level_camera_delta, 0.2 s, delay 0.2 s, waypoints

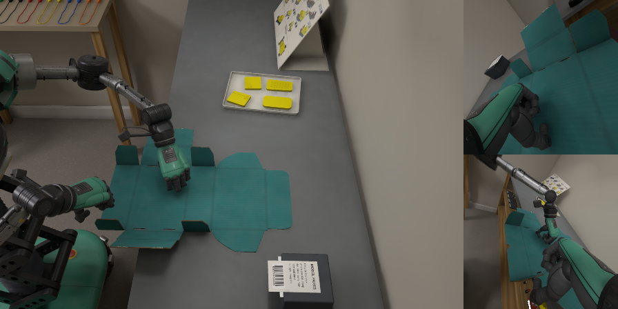R -335 860 621, 4 99 13, 64 -12 76, 9, tips 16 15 107, 20 35 72, 6 44 74, -10 40 66, -21 39 59. L -179 972 763, 3 100 -4, -38 5 92, 8, tips 15 -16 107, 20 -35 72, 6 -44 74, -10 -40 66, -22 -39 60. Base. Camera 973, -1 73 68, 100 1 0

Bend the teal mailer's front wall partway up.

R475590605504507507500t500500500i500500499m500500500r500500501l500500500 L500510499499500501502t501501502i500500500m500500500r500500500l500500500 B499500500
